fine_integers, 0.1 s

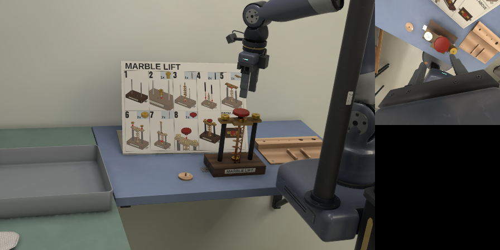R 319 219 271, 0 0 -100, 73 -69 0, 62. Base. Camera -1137 889 805, 87 -30 -38, -29 -95 9
31927,21899,27082,-28843,-12393,-4,6182,0,0,0

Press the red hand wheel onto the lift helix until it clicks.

29325,21864,28660,-28838,-12405,56,6182,-3,-16,-4
